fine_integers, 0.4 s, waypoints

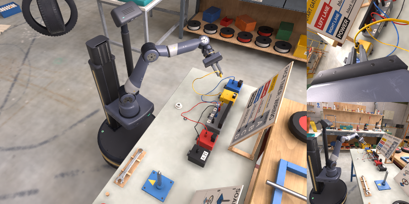R 523 384 168, 82 -25 -52, -49 -78 -39, 12. Base. Camera 969 -606 1059, -49 46 -74, 72 70 -4
52278,38369,16803,-24697,10039,-14874,1199,0,0,0

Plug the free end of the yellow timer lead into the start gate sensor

59119,38070,14203,-26754,4161,-16658,0,3,-1,0
